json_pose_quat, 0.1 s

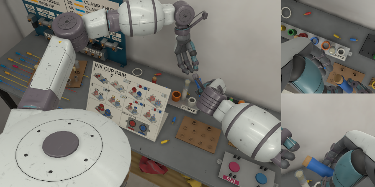R 741 -92 239, 29 50 -81, 87 -49 1, 24, tips 21 36 153, 34 81 155, 9 80 155. L 775 -10 300, -40 -71 -58, -25 -52 81, 35, tips 22 -30 153, 34 -86 155, 9 -86 155. Base. Camera 40 -209 1059, 51 33 -80, 55 -84 1
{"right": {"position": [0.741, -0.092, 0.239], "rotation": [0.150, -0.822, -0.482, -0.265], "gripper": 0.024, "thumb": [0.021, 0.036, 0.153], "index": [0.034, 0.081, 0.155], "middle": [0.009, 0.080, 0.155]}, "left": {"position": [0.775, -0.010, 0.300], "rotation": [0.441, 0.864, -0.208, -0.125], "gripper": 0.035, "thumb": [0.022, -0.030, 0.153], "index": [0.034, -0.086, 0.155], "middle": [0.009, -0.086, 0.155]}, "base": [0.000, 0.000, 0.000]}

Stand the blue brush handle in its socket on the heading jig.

{"right": {"position": [0.741, -0.092, 0.238], "gripper": 0.010, "thumb": [0.021, 0.046, 0.150], "index": [0.033, 0.076, 0.154], "middle": [0.008, 0.075, 0.153]}, "left": {"position": [0.779, -0.017, 0.289], "rotation": [0.449, 0.856, -0.216, -0.138], "index": [0.033, -0.086, 0.155]}}
